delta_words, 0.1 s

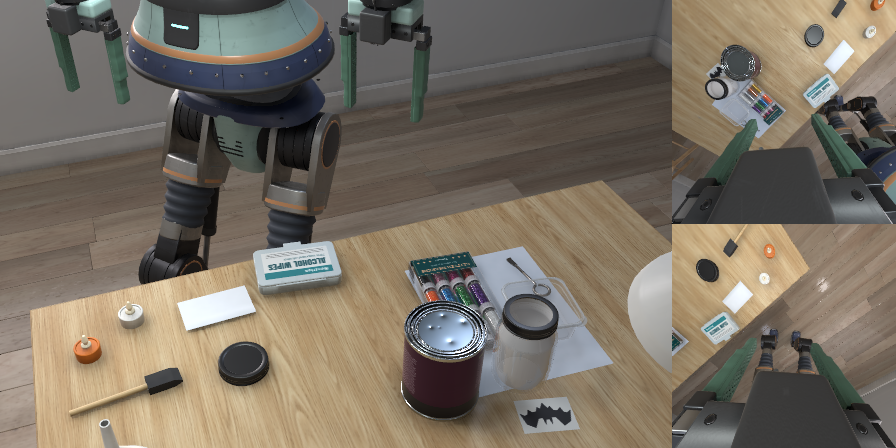R -349 523 1004, 0 100 0, -90 0 44, 80. L 54 482 874, 0 100 0, -90 0 43, 80. Camera 851, -1 61 79, 100 1 0

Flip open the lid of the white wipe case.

hold
